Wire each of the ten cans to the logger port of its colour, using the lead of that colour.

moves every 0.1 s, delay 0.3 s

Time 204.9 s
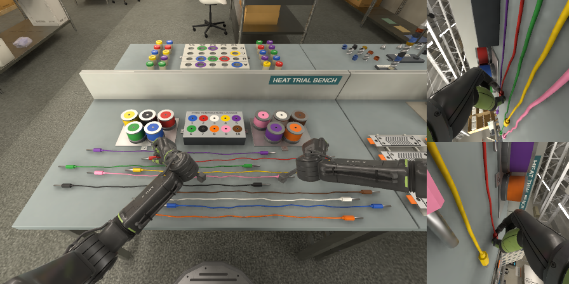C550 R601643353578562511490494599001t513536624i516559625m506544564r491541557l478541552e616568285 L448642353422562510491505401002t518466625i516442626m506455563r490458556l478458551e433621267 E500550

R499499500t502508497i501491497r500501499l500500499 Lt504482494i503516494
Rt503509497r500502499
Rt503511496i502489496 Lt502492498i501507498
Rt502508498i501492498 Lt500501500i499500500
Rt503511497i502490497 Lt500503500i499497500
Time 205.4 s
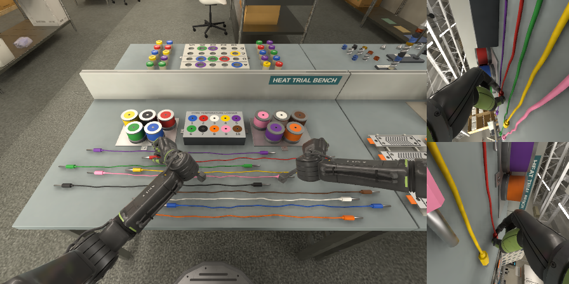C550 R601643353578562511490495599001t513536624i516559625m506545563r490542556l478542551e616569285 L448642353422562510491505401002t516465625i516442626m506455563r490457556l478458551e434621267 E500550

Rt503513496i502488496 Lt500505500i499496500
Rt503515495i502486495 Lt500507500i499494499m500500502r500502502l500501501
Rt503517494i503484494 Lm500501507r500501503l501502505
Rt503518493i503483493 Lt501505500i500498500m500501505r500502507l500502504
Rt503517494i503484494 Lt501503500m500502505r500502505l501502504
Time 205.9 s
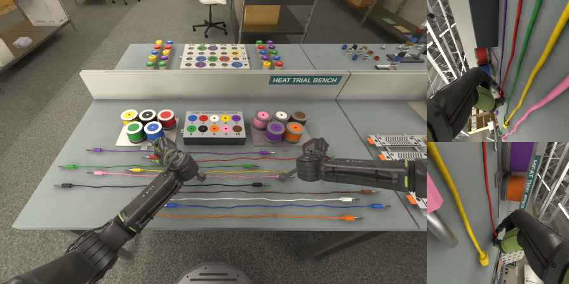C550 R601643353578562511490495599001t513536624i516559625m506545563r490543556l478542550e616568285 L448642353422562510491505401008t515469624i515437626m506455563r490457556l478458551e434621267 E500550

Rt504519493i503482493 Li500501500m500502504r500500502l501502503
Rt503517494i503484494 Lr500500502l501501503
Rt503519493i503482493 Lt501501500m500500502r500500502
Lt501500500m500499502
Lr500500502l500500501
